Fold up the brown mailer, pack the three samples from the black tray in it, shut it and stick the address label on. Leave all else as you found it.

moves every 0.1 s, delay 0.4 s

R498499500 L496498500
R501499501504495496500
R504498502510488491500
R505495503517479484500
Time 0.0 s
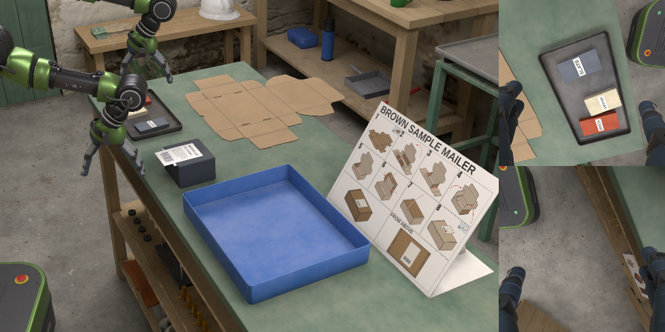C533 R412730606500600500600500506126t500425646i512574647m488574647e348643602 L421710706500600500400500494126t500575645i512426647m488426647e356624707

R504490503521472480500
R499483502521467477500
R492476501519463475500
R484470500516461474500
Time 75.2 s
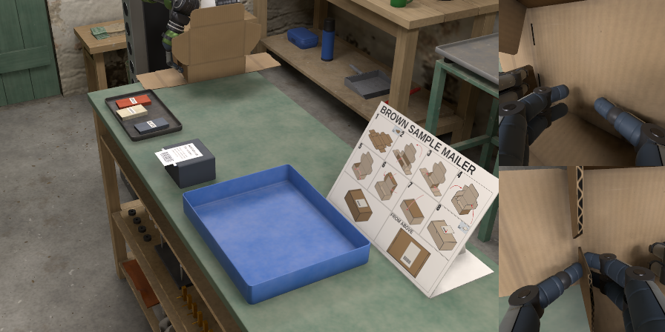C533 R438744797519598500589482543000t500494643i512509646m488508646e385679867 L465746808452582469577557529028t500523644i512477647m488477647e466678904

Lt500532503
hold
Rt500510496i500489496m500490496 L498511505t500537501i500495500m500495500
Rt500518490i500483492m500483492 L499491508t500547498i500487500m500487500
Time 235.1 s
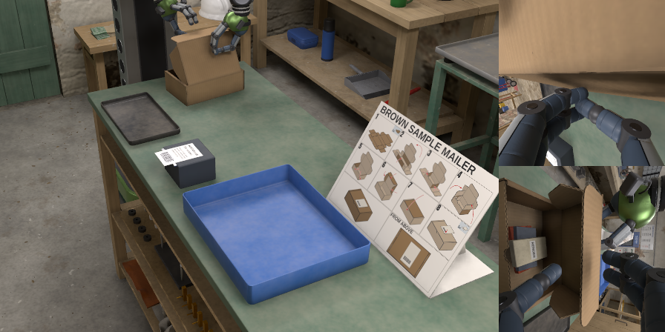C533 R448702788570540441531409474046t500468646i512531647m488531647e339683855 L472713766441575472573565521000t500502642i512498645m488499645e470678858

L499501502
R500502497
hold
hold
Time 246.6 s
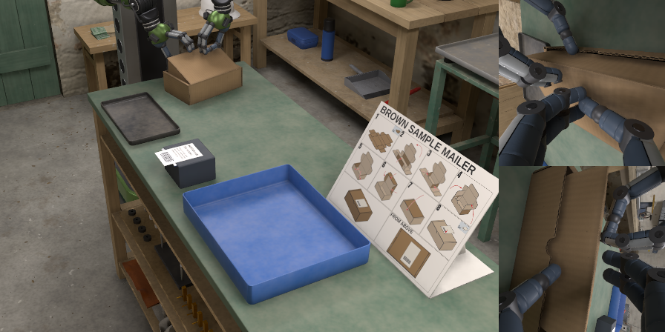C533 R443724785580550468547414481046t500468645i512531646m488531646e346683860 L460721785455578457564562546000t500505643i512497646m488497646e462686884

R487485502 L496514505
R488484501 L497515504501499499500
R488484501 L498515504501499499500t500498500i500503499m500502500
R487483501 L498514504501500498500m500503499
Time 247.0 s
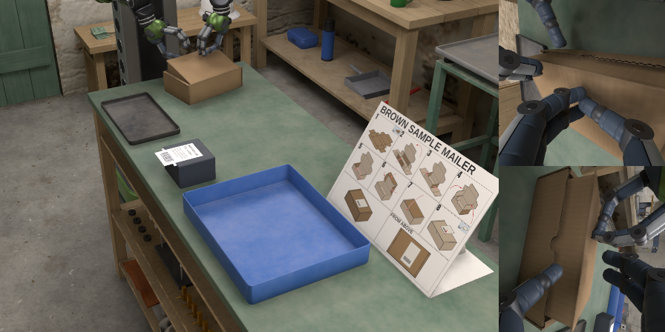C533 R439721787581550468547413482045t500469645i512531646m488531646e343682864 L459723786455579458564561547000t500505643i512497646m488497646e461686885

R488485501 L498512503501500499500t500497499i500504498
R490487501 L498508502t500496499m500505498
R493491501 L499505501t500495498i500505497
Li500505497m500506497
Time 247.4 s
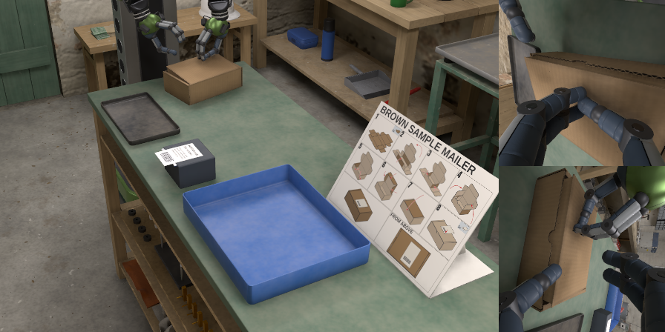C533 R435716787581550468547413482045t500468645i512531646m488531646e342681867 L458728787456580459564560548000t500504643i512497646m488497646e461686887

L499499501t500495498i500506497m500507497
L499493501t500497499i500505498m500505498
L499485501t500502501i500501500m500501500
L500476500t500502501m500500499
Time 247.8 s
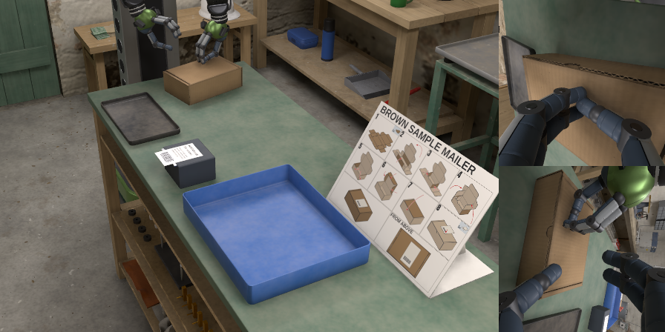C533 R432712787581550468547413482046t500468645i512531646m488531646e342681869 L458731788457581460565559548000t500502643i512497646m488497646e461686887

L500475500
Lt500501500m500500499
L500492501
hold
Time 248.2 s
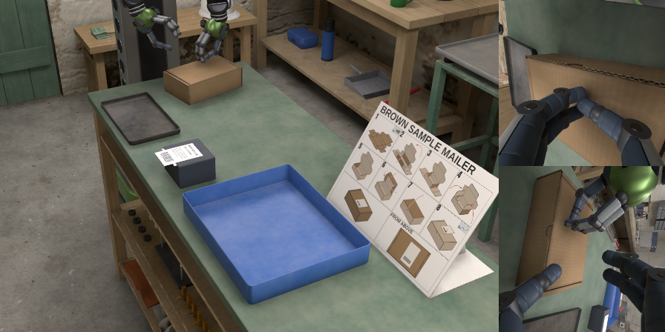C533 R431712787581550468547413482046t500468645i512531646m488531646e342681869 L458728788457581460565559549000t500504644i512496646m488497646e461686887

Lm500501500
hold
R499497498499501500500t500504500i500496500m500496500 L500497500499499500500i500501499
R495487484498508498500t500505500i500495500m500495500 L501482496495490502500t500506501i500495500m500495500
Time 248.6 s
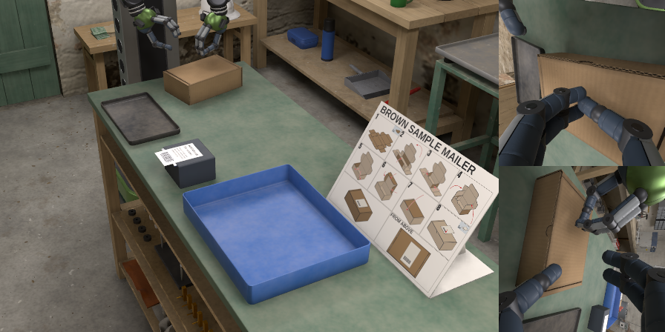C533 R431712787581550468547413482046t500468645i512531646m488531646e342680869 L458723788457581460565559548000t500504644i512496646m488497646e461686886

R490476466496516496500 L503466491490481504500t500515502i500486501m500485501
R486468453495523495500t500505500i500495500m500495500 L505456488487473505500t500521502i500481501m500484501
R485466447494526495500t500501500i500499500m500499500 L505455486485470506500t500518501i500482501m500481501
R485468444494527494500t500507498i500495499m500495499 L505460485484470507500
R484471442493528494500t500502500i500498500m500498500 L505465485484470507500t500504500i500494500m500492500
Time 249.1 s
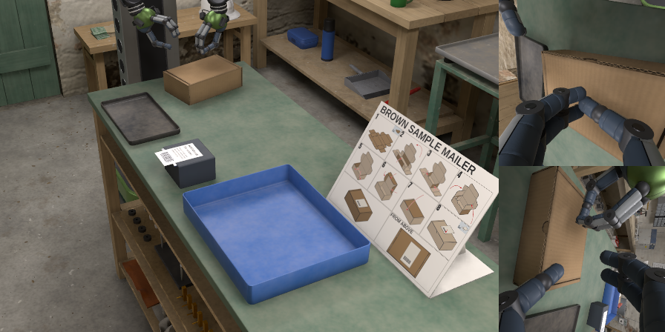C533 R431710784580549464545413481039t500472645i512528646m488528646e343681869 L458720787458579455561561550000t500507644i512495646m488495646e461686886

R484472440493528494500t500505499i500496499m500496499 L505469484484470507500m500497500
R484474440493529494500t500499501i500500501m500499500 L504470484484469506500
R484474440493529494500t500504499i500497499m500497499 L504471484484469506500
R485475442494528494500t500498501i500501501m500501501 L504471484484469507500
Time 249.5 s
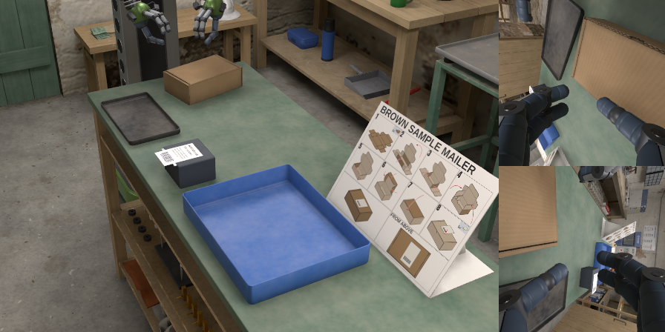C533 R426699766568541440533409475030t500476645i512524646m488524646e348683866 L460706781473567431539573556033t500526645i512476647m488476647e460686890

R487478450494524495500m500501501 L504471484484469507500
R490482461496519496500 L504472484485470507500
R493489477497512498500 L503475487487475505500
L502481490489480504500
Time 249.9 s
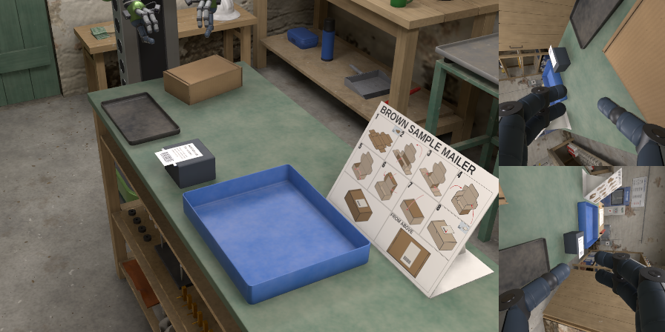C533 R420690745547532418518405474026t500479644i512522646m488522646e354685857 L463696775497552414514585551034t500527646i512475647m488475647e460686893

R498498498 L501488495493488502500
hold
L500497500
hold
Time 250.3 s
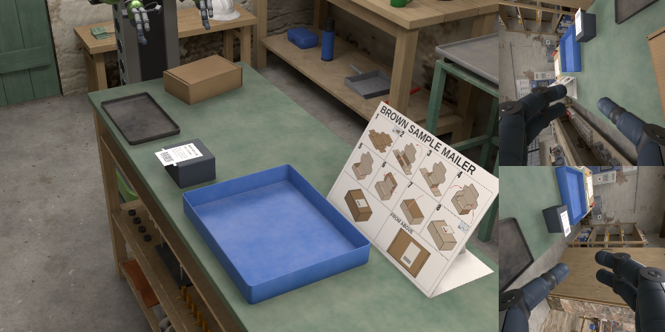C533 R417685732531526409508404475029t500477645i512523647m488523647e360686847 L465687769522538410494593537034t500527646i512475647m488475647e460686891

hold
hold
hold
B499497501
B497492503
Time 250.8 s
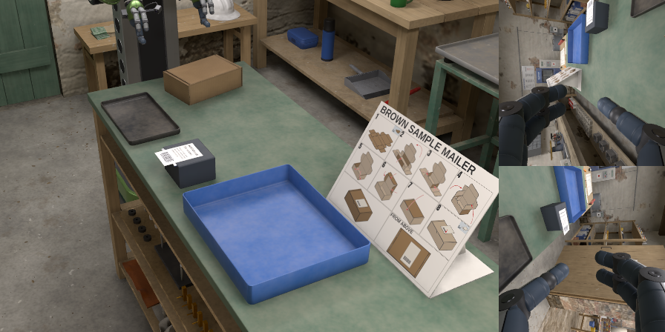C533 R417685731530526408508403475029t500476645i512523647m488523647e361686847 L465684768529534411490594532034t500527646i512475647m488475647e459686890

B495486505
B494481507
B492475509
B490469510
B489464512
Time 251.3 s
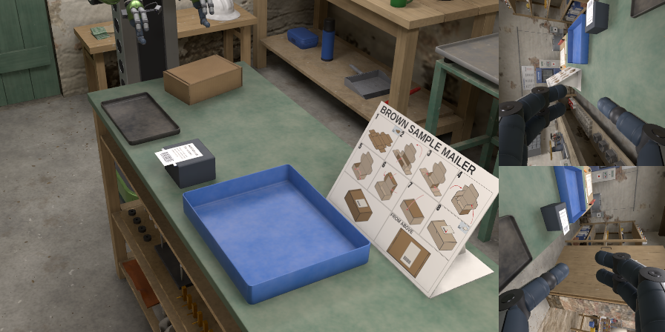C533 R416685731530526408508403475029t500476645i512523647m488523647e359686846 L465685768529534411489594532034t500527646i512475647m488475647e458686890

B487459514
B486455516
B484451517
B483447519
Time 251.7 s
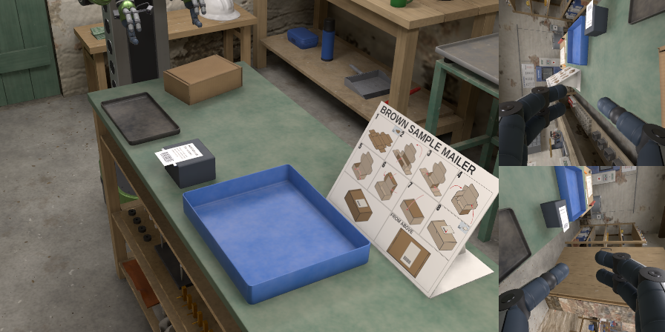C533 R410685730532526409509403476029t500476645i512523647m488523647e350686843 L457685768531534411489594532034t500527646i512475647m488475647e447686889

B482443520
B482439521
B481436522
B480434523
